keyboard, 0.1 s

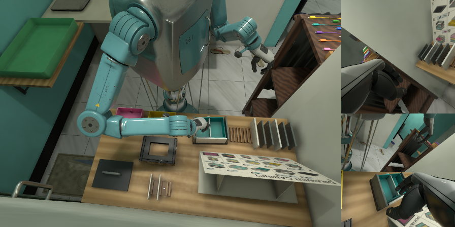R 69 750 311, -3 100 -3, 86 4 51, 51, tips 15 14 124, 21 80 126, 4 80 125. L 374 651 571, 10 99 1, -93 9 36, 16, tips 15 -31 124, 21 -62 125, 4 -62 125. Base. Camera 878, -5 88 48, 100 6 0

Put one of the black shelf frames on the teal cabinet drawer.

R> a16 s7 i1 q4 j1
